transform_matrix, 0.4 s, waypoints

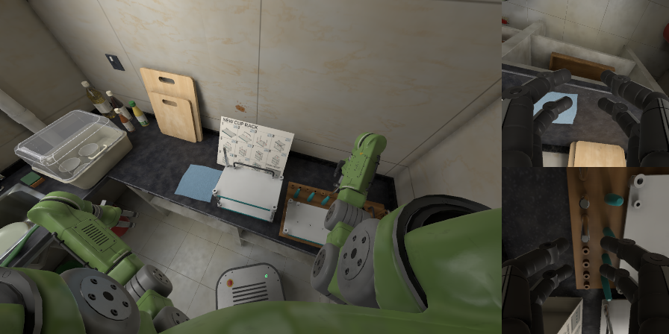R 446 -500 177, -1 0 -100, -90 43 1, 34, tips 18 -25 147, 18 25 147, -18 25 146, -18 -24 146. L 393 435 215, 22 -5 -97, 26 97 0, 32, tips 18 24 147, 18 -24 147, -18 -23 147, -18 24 146. Base. Camera 104 -12 872, 57 -9 -81, -16 -99 0
right matrix: -0.429 -0.903 -0.006 0.446 -0.903 0.429 0.003 -0.500 0.000 0.007 -1.000 0.177; gripper: 0.034; thumb: 0.018 -0.025 0.147; index: 0.018 0.025 0.147; middle: -0.018 0.025 0.146; ring: -0.018 -0.024 0.146
left matrix: -0.941 0.260 0.216 0.393 0.254 0.966 -0.055 0.435 -0.223 0.003 -0.975 0.215; gripper: 0.032; thumb: 0.018 0.024 0.147; index: 0.018 -0.024 0.147; middle: -0.018 -0.023 0.147; ring: -0.018 0.024 0.146
base: 0.000 0.000 0.000

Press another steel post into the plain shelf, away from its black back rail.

right matrix: -0.437 -0.900 -0.003 0.448 -0.900 0.437 -0.004 -0.500 0.005 0.001 -1.000 0.177; gripper: 0.035; index: 0.018 0.025 0.146; ring: -0.018 -0.025 0.146
left gripper: 0.031; middle: -0.018 -0.023 0.146; ring: -0.018 0.022 0.146
